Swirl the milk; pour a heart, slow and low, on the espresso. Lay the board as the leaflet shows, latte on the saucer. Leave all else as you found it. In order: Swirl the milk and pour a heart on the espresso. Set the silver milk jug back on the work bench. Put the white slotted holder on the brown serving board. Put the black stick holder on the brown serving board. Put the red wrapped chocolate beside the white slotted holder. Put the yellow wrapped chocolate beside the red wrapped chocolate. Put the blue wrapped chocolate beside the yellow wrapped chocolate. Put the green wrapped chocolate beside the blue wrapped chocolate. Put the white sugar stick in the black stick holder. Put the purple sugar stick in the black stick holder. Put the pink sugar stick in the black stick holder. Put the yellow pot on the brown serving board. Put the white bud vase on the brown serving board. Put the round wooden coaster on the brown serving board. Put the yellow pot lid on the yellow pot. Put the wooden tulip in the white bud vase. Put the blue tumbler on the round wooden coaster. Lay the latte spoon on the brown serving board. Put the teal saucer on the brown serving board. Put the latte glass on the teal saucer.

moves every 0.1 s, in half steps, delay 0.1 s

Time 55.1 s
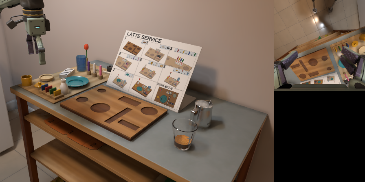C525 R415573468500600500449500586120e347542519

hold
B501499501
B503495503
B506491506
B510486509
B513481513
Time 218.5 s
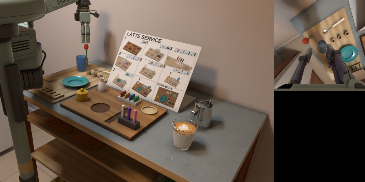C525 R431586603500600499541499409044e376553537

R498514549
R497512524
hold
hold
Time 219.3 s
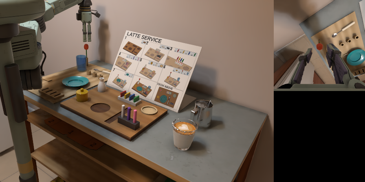C525 R431589614500600500541500409044e386555540

R500560500
R500556500
R500538500
R500520500
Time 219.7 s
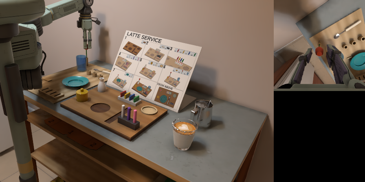C525 R431600614500600500541500409044e382560541

hold
hold
hold
R500500500500500500479
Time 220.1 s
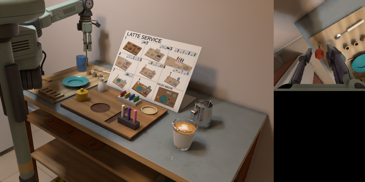C525 R431602614500600500541500409044e381561541

hold
hold
hold
hold
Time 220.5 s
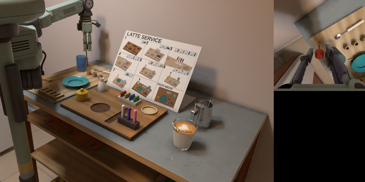C525 R431602614500600500541500409033e381561541

hold
R500492500
R500482500
R500462500
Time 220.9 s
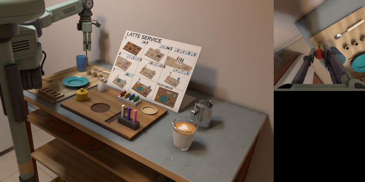C525 R431602614500600500541500409025e382561541

R500444500
R500430500
R500426500
R508430482
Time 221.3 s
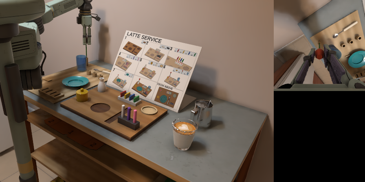C525 R431591614500600500541500409025e385556541

R520440450
R530456415
R539472392
R543484380
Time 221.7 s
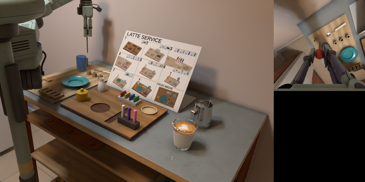C525 R435579605500600501541501409025e383549537

R547492374
R548496373
R548500373
R548502373
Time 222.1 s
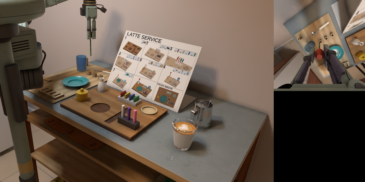C525 R444576580500600501541502409025e373545532

R547506374
R547508374
R548510373
R547512374e517498506
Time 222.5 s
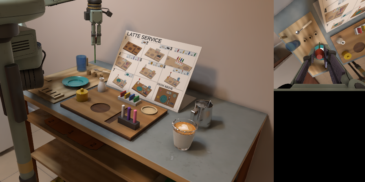C525 R454577554500600501541501409025e371542529

R543516383e527512519
R535516403e528508517
R526512431
R516508459
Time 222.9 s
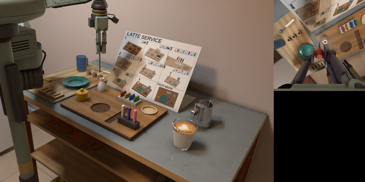C525 R462580530500600501541501409025e375541531

hold
hold
R500500500
hold
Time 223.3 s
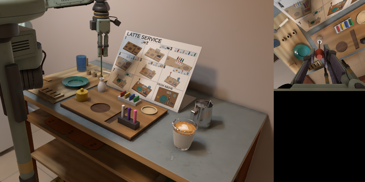C525 R464581525500600500541500409025e377541531

R500502500
R503508501499500498500
R503514501
R503518501
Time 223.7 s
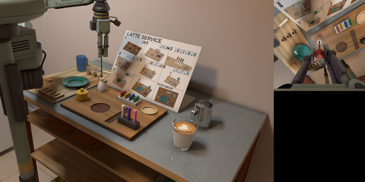C525 R465581525500600500541500409025e377541531

R500524500
R500536500
R500548500
R500556500
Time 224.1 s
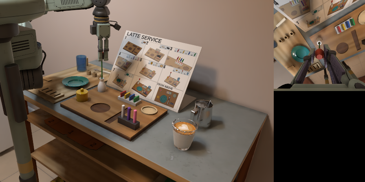C525 R465587525501600500541500409025e376543532

R500554500
R500548500
R500532500
R500516500
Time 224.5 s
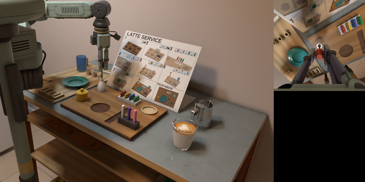C525 R465598525501600500541500409025e375548534

R500506500
hold
hold
R500502500500500500521
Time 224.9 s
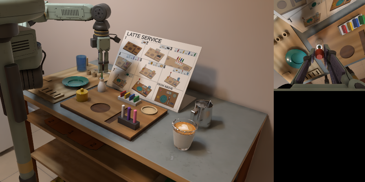C525 R465600525501600500541500409025e375548534

hold
hold
hold
hold
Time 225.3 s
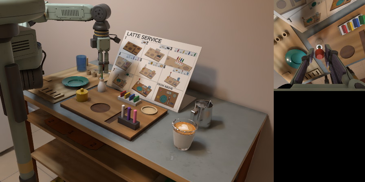C525 R465600525501600500541500409036e375548534

hold
R500492500
R500480500
R500462500
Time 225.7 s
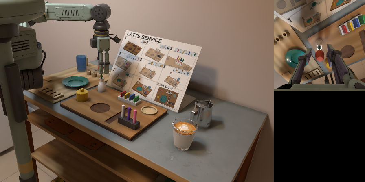C525 R465600525501600500541500409046e375548534

R500442500
R489438517
R473450547
R455470580500500500529
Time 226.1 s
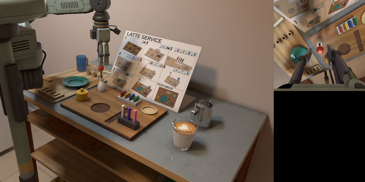C525 R464589526501600500541500409046e375545532

R444488602
R439504614
R439512614
R438518612501500502500
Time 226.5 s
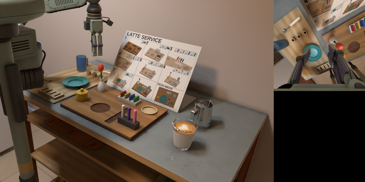C525 R453585546501600500541499409057e367549531

R435522614
R438528614
R440534611e492506498
R442538605e496498497
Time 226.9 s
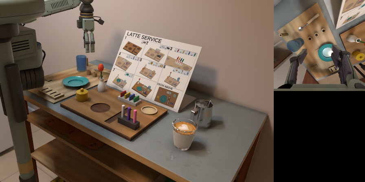C525 R440590569501600499541499409075e362556532

R444542602
R457542583503500501500
R471536555
R484522529
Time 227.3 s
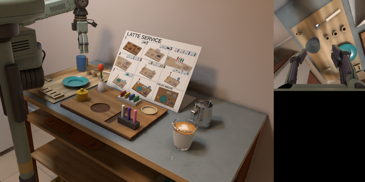C525 R429598589501600499541499409075e362558532

hold
R501502502
hold
hold
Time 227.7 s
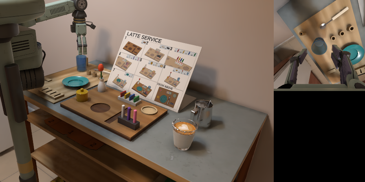C525 R427600593500600500541500409075e362559533

R500512500
R500526500
R500546500
R498556501
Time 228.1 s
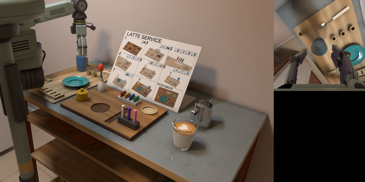C525 R427603593500600500541500409075e362561533

R500554500
R500540500
R500520500
R500506500
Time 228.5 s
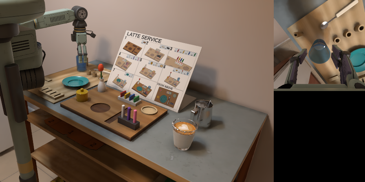C525 R427613593500600500541500409075e360565533

hold
hold
R500500500500500500477
hold
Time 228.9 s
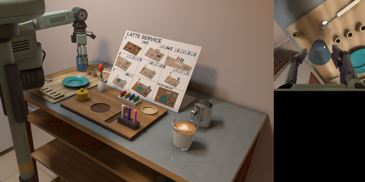C525 R427614593500600500541500409075e360566533

hold
hold
hold
hold
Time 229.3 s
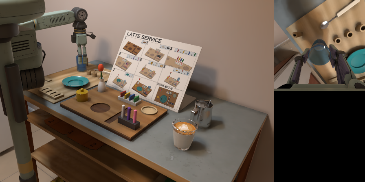C525 R427614593500600500541500409056e360566533

hold
R500500500500500500496
R500490500
R500474500
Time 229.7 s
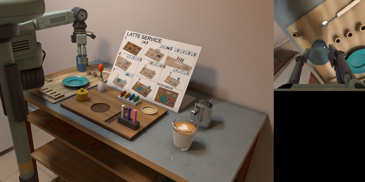C525 R427614593500600500541500409055e360566533

R513458486
R535450460
R556452432
R571458413
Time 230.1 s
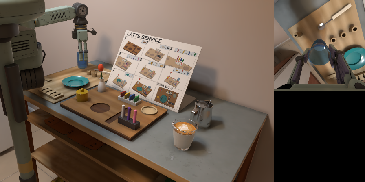C525 R430607590500600500541500409055e361562533

R579466404498500501500
R585470401
R585476401
R584480399
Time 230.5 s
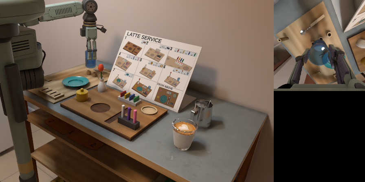C525 R446599570499600501541501409055e366555533

R584482396
R585482398
R584486399
R584488399e574490518
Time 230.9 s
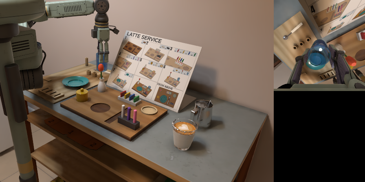C525 R463595549499600500541501409055e376549535

R585490398e585506526
R586494400e592498518
R587496397e599492509
R587498397e608504509
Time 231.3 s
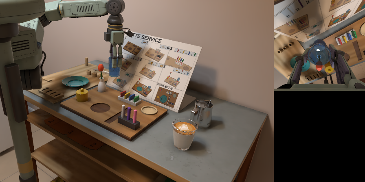C525 R481594528500600500541500409055e393547539

R585502398e612506504
R585508398e611492489
R584512396e616508486
R582520400e619524484
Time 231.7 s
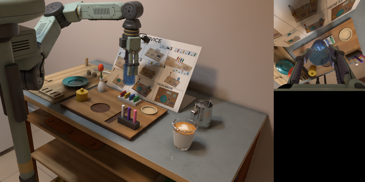C525 R499594507499600500541500409055e416547539

R578534406e611524478
R571546417
R556550435
R533544461
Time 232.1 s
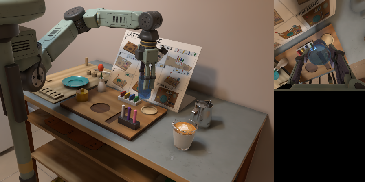C525 R515601487499600500541500409055e439550534

R515530485
hold
hold
hold
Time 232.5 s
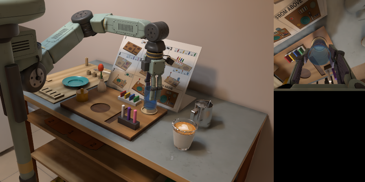C525 R520607481500600500541500409055e445553532

hold
R498506501
R496510500
R497514499
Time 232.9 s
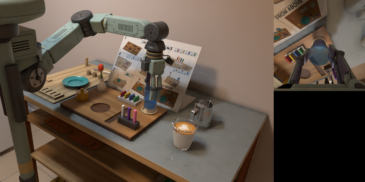C525 R520608482500600500541500409055e445553532

R500512500
R500514500
R500512500
R499510498
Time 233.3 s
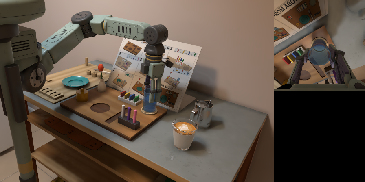C525 R519611482500600500541500409055e445554533

hold
hold
hold
R501500502500500500515
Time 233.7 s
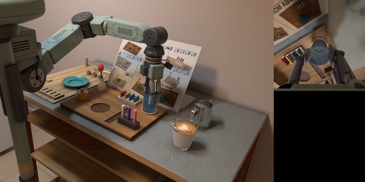C525 R519612481500600500541500409055e445554533

hold
hold
hold
R498496501
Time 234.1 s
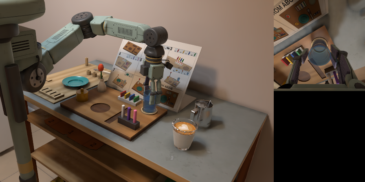C525 R519612482500600500541500409070e445554533

R497476499
R499452498
R502424499
R499406503
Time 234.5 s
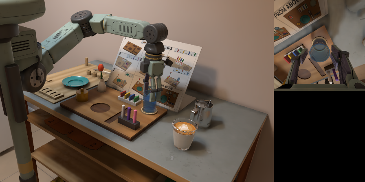C525 R519607481500600500541500409071e444552532

R492402514500502500500
R483410532501504502500
R470418558501508502500
R458426581500514500500e445492521
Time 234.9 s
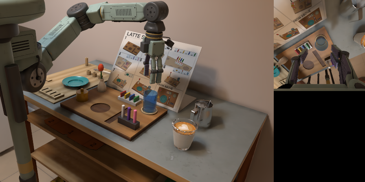C525 R518588484500600500539500408071e441544530

R449438597500518500500
R445450603500522500460
R444464606501524502460
R440470611501526502460
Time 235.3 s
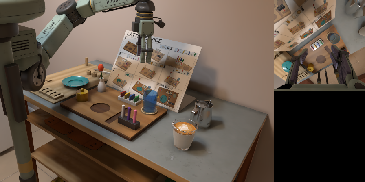C525 R508574503501600500528500404070e428544535

R441480613501526502461
R441488613501528502500e429504512
R440496615501528502500e429502507
R438502612501528502500e429492500
